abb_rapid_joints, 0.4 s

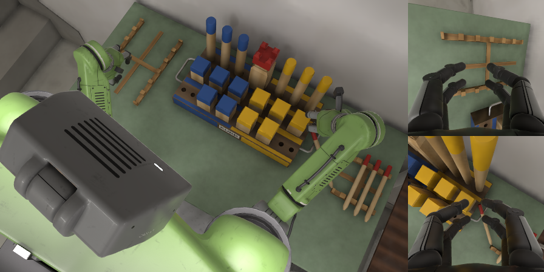R joints 17 -23 79 64 67 -128 93, 532 -244 197, 37 26 -89, 55 -83 -2, 23, tips 18 -20 146, 18 19 147, -18 19 147, -18 -19 147. L joints 32 -24 39 105 144 117 -72, 422 396 102, 37 17 -91, 93 -6 37, 38, tips 18 27 147, 18 -27 147, -18 -27 147, -18 27 146. Torso joints 716. Base. Camera 50 -157 1199, 26 17 -95, 50 -87 -2
T_ROB_R: MoveAbsJ [17.3,-23.2,78.6,64.5,67.0,-127.7,92.9], vmax, fine, tool0;
T_ROB_R: g_MoveTo 22.6;
T_ROB_R: Set_thumb [18.2,-19.9,146.4];
T_ROB_R: Set_index [18.4,18.7,146.6];
T_ROB_R: Set_middle [-18.4,19.0,146.6];
T_ROB_R: Set_ring [-18.4,-19.1,146.6];
T_ROB_L: MoveAbsJ [32.0,-24.2,38.6,104.9,143.6,117.0,-71.6], vmax, fine, tool0;
T_ROB_L: g_MoveTo 37.8;
T_ROB_L: Set_thumb [18.5,26.9,146.8];
T_ROB_L: Set_index [18.4,-26.8,146.8];
T_ROB_L: Set_middle [-18.4,-27.3,146.9];
T_ROB_L: Set_ring [-18.4,26.5,146.4];
Set_torso [715.5];
Set_base [0.0,0.0,0.0];

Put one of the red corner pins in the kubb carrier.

T_ROB_R: MoveAbsJ [23.5,-18.2,70.2,59.5,65.7,-132.2,72.8], vmax, fine, tool0;
T_ROB_R: g_MoveTo 23.0;
T_ROB_R: Set_thumb [18.2,-19.4,146.5];
T_ROB_R: Set_index [18.4,19.2,146.5];
T_ROB_R: Set_middle [-18.4,19.5,146.7];
T_ROB_R: Set_ring [-18.4,-19.3,146.5];
T_ROB_L: g_MoveTo 37.7;
T_ROB_L: Set_thumb [18.5,26.7,146.9];
T_ROB_L: Set_index [18.4,-26.6,146.9];
T_ROB_L: Set_middle [-18.4,-27.5,146.9];
Set_base [0.1,-0.2,0.0];
